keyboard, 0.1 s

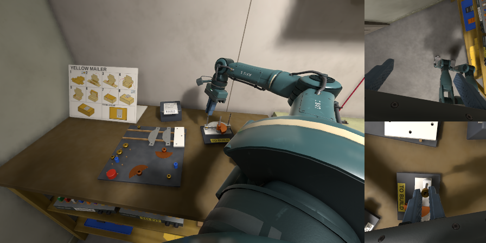R 127 371 573, -20 98 -7, -31 0 95, 14. L -559 140 -150, 0 100 0, 67 0 74, 110. Base. Head -48 37. Camera 499, 0 60 80, 100 0 0

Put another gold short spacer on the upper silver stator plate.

R> f2 x6
